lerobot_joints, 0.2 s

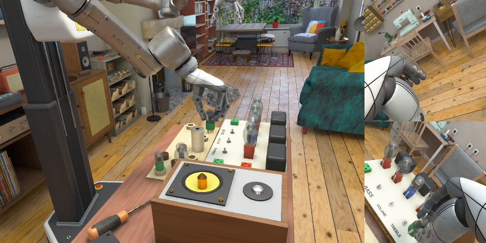R joints 64 79 -104 111 20 -30 87, 606 -380 183, 0 -1 -100, 99 14 0, 16, tips 16 32 134, 25 64 135, 7 66 136, -11 47 60. L joints 58 46 -45 115 44 -95 65, 678 166 397, 0 0 -100, -100 0 0, 104, tips 9 10 133, 25 -112 135, 7 -113 135, -11 -113 131. Torso joints 858. Camera 607 -1113 488, -11 91 -40, 99 9 -5
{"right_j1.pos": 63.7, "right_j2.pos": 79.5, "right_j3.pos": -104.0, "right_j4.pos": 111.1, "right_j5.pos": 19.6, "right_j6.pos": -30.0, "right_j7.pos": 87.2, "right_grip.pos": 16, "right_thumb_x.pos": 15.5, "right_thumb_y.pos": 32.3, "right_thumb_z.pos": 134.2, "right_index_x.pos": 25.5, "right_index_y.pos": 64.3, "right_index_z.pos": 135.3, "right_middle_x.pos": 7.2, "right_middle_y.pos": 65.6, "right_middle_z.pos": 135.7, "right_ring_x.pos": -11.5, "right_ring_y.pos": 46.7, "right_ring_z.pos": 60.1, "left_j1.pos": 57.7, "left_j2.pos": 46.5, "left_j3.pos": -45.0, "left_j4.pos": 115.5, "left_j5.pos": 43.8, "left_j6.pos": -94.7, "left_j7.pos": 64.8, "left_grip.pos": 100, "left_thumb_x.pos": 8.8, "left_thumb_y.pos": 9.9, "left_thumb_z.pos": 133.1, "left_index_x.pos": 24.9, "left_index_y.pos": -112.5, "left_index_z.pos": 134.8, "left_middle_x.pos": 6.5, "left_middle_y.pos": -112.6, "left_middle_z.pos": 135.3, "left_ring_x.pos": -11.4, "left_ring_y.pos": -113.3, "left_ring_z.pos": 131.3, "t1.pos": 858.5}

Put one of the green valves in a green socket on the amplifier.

{"right_j1.pos": 66.9, "right_j2.pos": 80.5, "right_j3.pos": -109.3, "right_j4.pos": 103.0, "right_j5.pos": 24.4, "right_j6.pos": -14.4, "right_j7.pos": 75.3, "right_grip.pos": 1, "right_thumb_x.pos": 16.6, "right_thumb_y.pos": 54.3, "right_thumb_z.pos": 127.1, "right_index_x.pos": 23.6, "right_index_y.pos": 53.9, "right_index_z.pos": 131.5, "right_middle_x.pos": 5.9, "right_middle_y.pos": 54.4, "right_middle_z.pos": 130.4, "right_ring_x.pos": -11.0, "right_ring_y.pos": 46.0, "right_ring_z.pos": 60.2, "left_j1.pos": 57.5, "left_j2.pos": 46.4, "left_j3.pos": -45.1, "left_j4.pos": 115.4, "left_j5.pos": 43.6, "left_j6.pos": -94.6, "left_j7.pos": 64.8, "left_grip.pos": 100, "left_thumb_x.pos": 8.8, "left_thumb_y.pos": 9.9, "left_thumb_z.pos": 133.1, "left_index_x.pos": 24.9, "left_index_y.pos": -112.5, "left_index_z.pos": 134.8, "left_middle_x.pos": 6.5, "left_middle_y.pos": -112.6, "left_middle_z.pos": 135.3, "left_ring_x.pos": -11.4, "left_ring_y.pos": -113.3, "left_ring_z.pos": 131.3, "t1.pos": 859.9}
